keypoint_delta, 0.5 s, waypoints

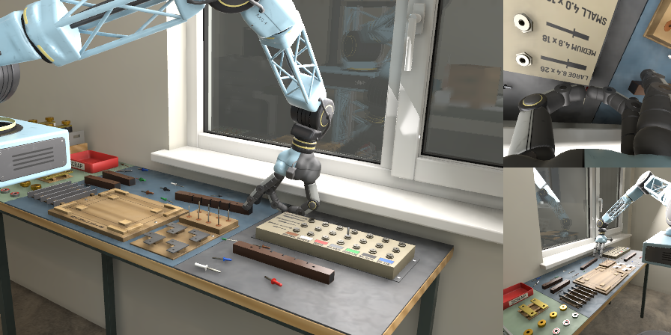R 103 486 1280, -18 98 5, -92 -19 35, 0, tips 0 -14 157, 30 100 174, 0 9 160, -30 95 176. Camera 509, 1 27 96, 100 -2 0

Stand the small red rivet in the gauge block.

R512440464521501497514503503t500504498i500495501m500493496r500500500
